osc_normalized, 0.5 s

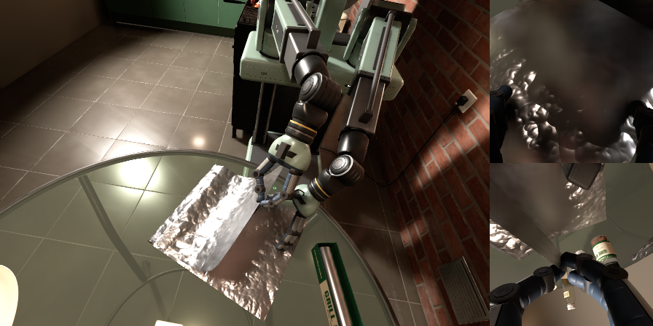R 704 -152 192, 58 -27 -77, 58 80 17, 0, tips 0 -15 144, 12 -4 145, -12 3 145. L 660 -110 17, 29 -58 -76, -92 -39 -5, 126, tips 0 75 145, 12 -74 147, -12 -74 146. Camera 975 -194 625, -65 -3 -76, -14 99 8

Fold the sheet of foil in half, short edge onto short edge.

[0.000, 0.000, 0.000, 0.000, 0.000, 0.000, 0.99, 0.000, 0.000, 0.000, 0.000, 0.000, 0.000, 0.000, 0.000, 0.000, 0.000, 0.000, 0.000, 0.000, 0.000, 0.000, -0.86, 0.000, 0.000, 0.000, 0.000, 0.000, 0.000, 0.000, 0.000, 0.000]
